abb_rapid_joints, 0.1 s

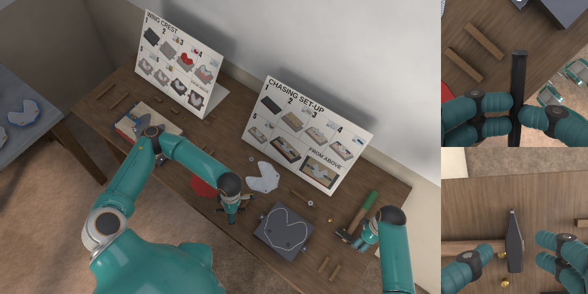R joints 85 67 -73 77 93 -83 -151, 552 -343 96, 0 0 -100, -100 1 0, 40, tips 0 -29 146, 12 28 147, -12 28 147. L joints 81 42 -61 120 -98 98 -47, 355 56 105, 0 -2 -100, -76 -65 1, 4, tips 0 12 128, 12 -9 130, -12 -9 130. Torso joints 469. Base. Camera 61 -163 1266, 35 31 -88, 62 -78 -2
T_ROB_R: MoveAbsJ [84.5,66.8,-73.2,77.1,93.2,-83.1,-150.9], vmax, fine, tool0;
T_ROB_R: g_MoveTo 39.7;
T_ROB_R: Set_thumb [0.0,-29.2,145.9];
T_ROB_R: Set_index [11.5,27.6,146.9];
T_ROB_R: Set_middle [-11.5,27.7,147.0];
T_ROB_L: MoveAbsJ [81.0,42.2,-61.3,120.2,-98.0,98.1,-47.1], vmax, fine, tool0;
T_ROB_L: g_MoveTo 4.1;
T_ROB_L: Set_thumb [0.0,11.8,128.5];
T_ROB_L: Set_index [11.5,-9.3,129.5];
T_ROB_L: Set_middle [-11.5,-9.3,129.6];
Set_torso [468.8];
Set_base [0.0,0.0,0.0];

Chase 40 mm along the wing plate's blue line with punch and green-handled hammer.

T_ROB_R: MoveAbsJ [81.3,63.9,-73.7,76.4,90.9,-79.4,-150.1], vmax, fine, tool0;
T_ROB_R: Set_thumb [0.0,-28.8,145.9];
T_ROB_R: Set_index [11.5,27.7,146.9];
T_ROB_R: Set_middle [-11.5,27.8,146.9];
T_ROB_L: MoveAbsJ [81.1,42.2,-61.3,120.3,-98.0,98.2,-46.9], vmax, fine, tool0;
T_ROB_L: g_MoveTo 0.0;
T_ROB_L: Set_thumb [0.0,-3.2,117.2];
T_ROB_L: Set_index [11.5,3.6,121.5];
T_ROB_L: Set_middle [-11.5,4.0,121.4];
Set_base [-0.1,-0.1,0.0];
